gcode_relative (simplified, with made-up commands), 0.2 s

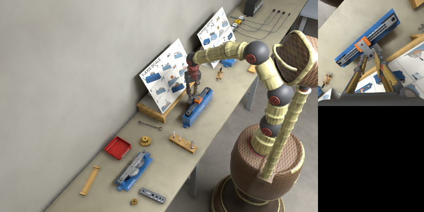R 553 -113 142, 1 -1 -100, 65 76 0, 26. Base. Camera 13 1050 1472, 38 -54 -75, -86 -51 -7

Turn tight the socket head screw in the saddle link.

G91 G1 X1.3 Y2.1 Z0.5 A0.0 B0.1 C25.0 S26.5
